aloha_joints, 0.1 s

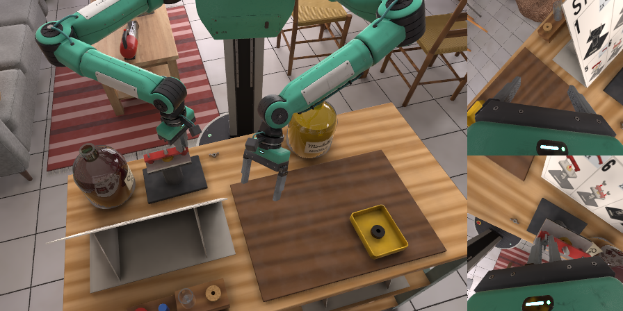R joints 86 47 -93 109 -95 85 9, 549 -213 171, 0 -1 -100, 81 -59 0, 14. L joints 101 19 -115 89 -110 50 35, 723 13 199, 51 -18 -84, -66 -71 -25, 100. Torso joints 696. Base. Camera 1185 -39 975, -59 -2 -81, 2 100 -4
[1.765, 0.324, -2.002, 1.545, -1.911, 0.868, 0.616, 0.91, 1.504, 0.819, -1.632, 1.906, -1.656, 1.488, 0.154, 0.12, 0.696, 0.000, 0.000, 0.000]

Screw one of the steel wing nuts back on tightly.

[1.765, 0.324, -2.002, 1.546, -1.911, 0.868, 0.616, 0.91, 1.483, 0.819, -1.606, 1.907, -1.670, 1.502, 0.688, 0.00, 0.696, 0.000, 0.000, 0.000]
